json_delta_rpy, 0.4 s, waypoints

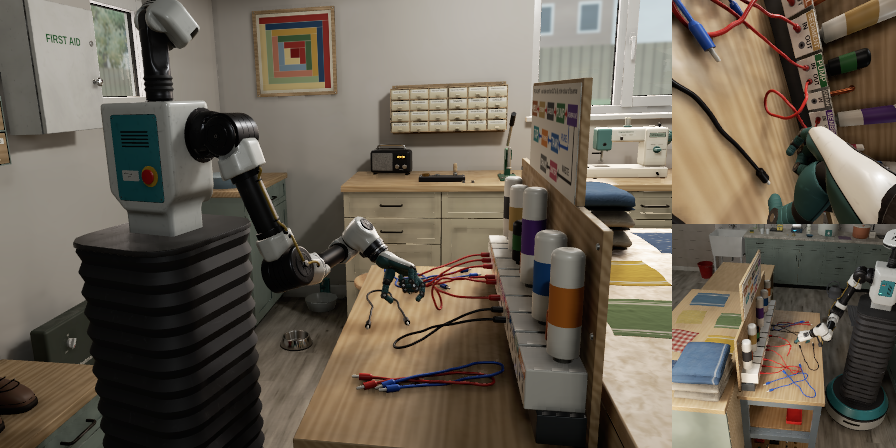R 308 -489 56, -46 -27 -85, 49 -87 2, 39, tips 15 10 114, 15 83 115, 6 44 74, -10 40 66, -22 39 59. Base. Camera -1032 -968 593, 87 44 -22, 44 -90 -4

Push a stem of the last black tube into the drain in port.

{"arm": {"position": {"x": -3.4, "y": -2.7, "z": -32.1}, "rotation": {"roll": -1.0, "pitch": 1.7, "yaw": -0.7}, "grip": 0.18, "thumb": {"thumb_x": 1.2, "thumb_y": 14.3, "thumb_z": -6.9}, "index": {"index_x": 2.2, "index_y": -16.0, "index_z": -7.5}, "middle": {"middle_x": -0.7, "middle_y": -0.3, "middle_z": -0.4}, "ring": {"ring_x": -0.2, "ring_y": 0.2, "ring_z": -0.8}, "little": {"little_x": 0.8, "little_y": 0.0, "little_z": -0.5}}, "base": {"forward": -0.1, "left": -0.1, "turn_left": 0.0}}
